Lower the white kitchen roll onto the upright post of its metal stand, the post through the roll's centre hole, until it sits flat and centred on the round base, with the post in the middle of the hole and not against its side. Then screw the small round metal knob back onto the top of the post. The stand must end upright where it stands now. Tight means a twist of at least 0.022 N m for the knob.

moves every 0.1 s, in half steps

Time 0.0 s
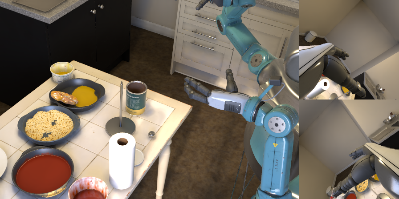C540 R547660579421514440439502580096t515488623i521606624m504606625e603708634 L553657461471500596595488529096t515512623i521394624m504394625e604724401

hold
R498500501
R491506504501498497500
R475514507502496493500
R457526510500494489500
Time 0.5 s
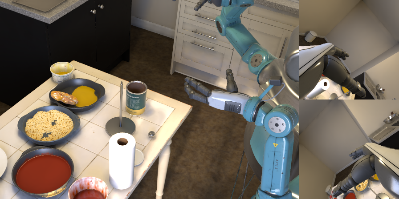C540 R545661579423516439438503579096t515488623i521606624m504606625e602709634 L554657461471500596595488529096t515512623i521394624m504394625e604724401

R440538510503490486500e468540489
R425552505506484483500e456550480
R411566496507480480500e451552474
R400582480511476479500e447560467
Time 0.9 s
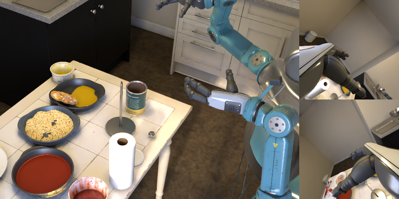C540 R530672580433528431431509572096t515488623i521606624m504606625e594719631 L553658461471500596595488529096t515512623i521394624m504394625e604724401

R395594461516472479500e437560453
R394606436520468479500e430558441
R399616410523462482500e431552432
R409620387528458485500e436548428
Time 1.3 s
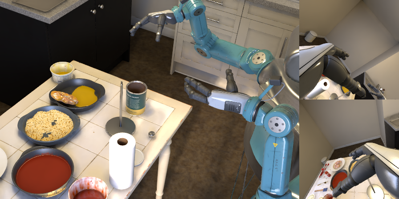C540 R511692570453544424419512557096t515488623i521606624m504606625e579731619 L553658461471500596595488529096t515512623i521394624m504394625e604724401

R424618370532454488500e437538419
R444612359534452493500
R461606354536454499500
R476594359535456502500
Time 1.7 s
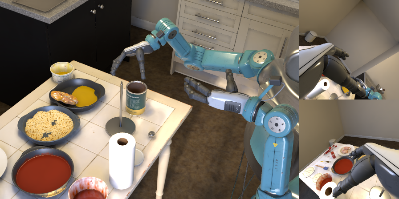C540 R496720538487568428403508525096t515488623i521606624m504606625e567737601 L553657461471500596595488529096t515512623i521394624m504394625e604724401

R489580371534458504500
R498568389530464506500
R505554412524470508500
R505538436519476505500
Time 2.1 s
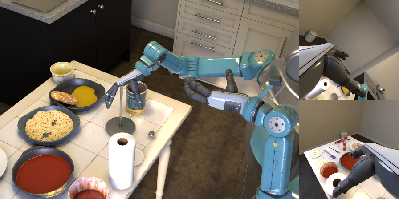C540 R496736514502583444400502498096t515488623i521606624m504606625e560739586 L553658461471500596595488529096t515512623i521394624m504394625e604724401

R504522460512486504500e492494479
R502510482505494502500
hold
hold
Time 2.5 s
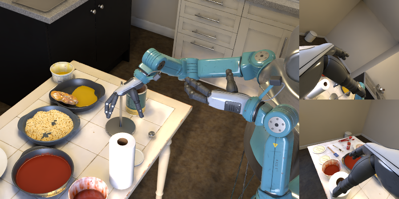C540 R496739509504586449400500491096t515488623i521606624m504606625e559738583 L553657461471500596595488529096t515512623i521394624m504394625e604724401

R500500500
hold
Rt500499499i500502499
Rt500492497i500509496m500505498
Rt499485492i500516491m500513492
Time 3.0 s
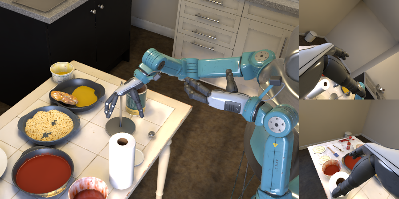C540 R496739509504586449400500492096t515484622i521608623m504609624e559738583 L553657461471500596595488529096t515512623i521394624m504394625e604724401

Rt500480487i500522484m500519487
Rt501482486i500518486m500518486
Rt498489490i500512489m500513489
Rt500495494i500506494m500507494
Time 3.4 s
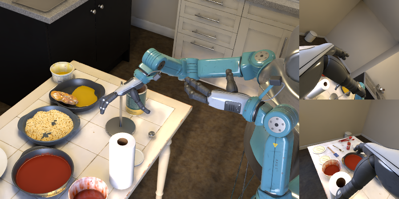C540 R496739509504586449400500492096t515464608i521629608m504629609e559738583 L553657461471500596595488529096t515512623i521394624m504394625e604724401

hold
Rt501500500i500498501m500500501
R499514498t500505505i500494505m500495504
R497538493
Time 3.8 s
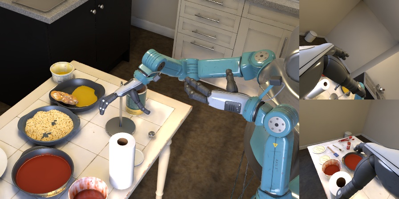C540 R496741509504586449400500492096t515466609i521627610m504628610e559738583 L554657461471500596595488529096t515512623i521394624m504394625e604724401

R496564489i500495504m500495504
R492582486t500503503i500495504m500495504
R495580487t500503502m500496504
R496564489t500503502
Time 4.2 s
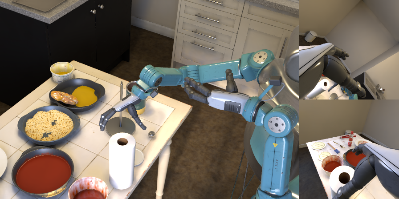C540 R495757506505586449400500491096t515470612i521621615m504622615e562746583 L553658461471500596595488529096t515512623i521394624m504394625e604724401

R498540494t500503502
R499516498t500501500i500497501m500498500
Rt500507504i500493503m500495501
Rt500499500i500499501m500499501
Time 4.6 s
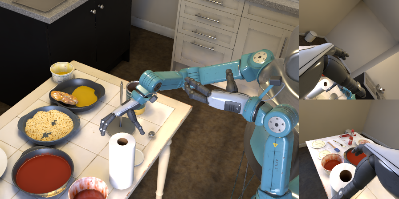C540 R495761506504586449400500492096t514473614i521618616m504620616e563748582 L553657461471500596595488529096t515512623i521394624m504394625e604724401

Rt501500500i500503499m500501500
R500512500
R500532500
R500548500
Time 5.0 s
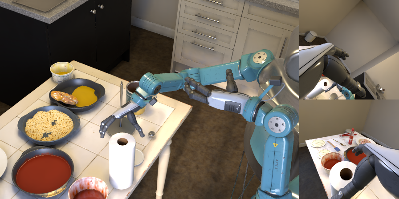C540 R495765506505586449400500491096t515473614i521621615m504621616e564749583 L554657461471500596595488529096t515512623i521394624m504394625e604724401

R501554502
R501554502
R500548500
R500532500
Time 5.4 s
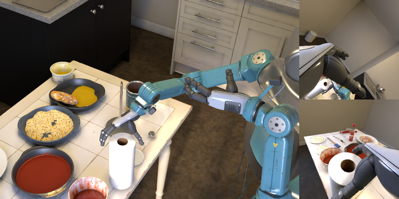C540 R495775506505586449400500491096t515473614i521621615m504621616e567754583 L553658461471500596595488529096t515512623i521394624m504394625e604724401

hold
R500502500
hold
Ri500498501
Rt500504503i500494504m500496503
Rt500505503
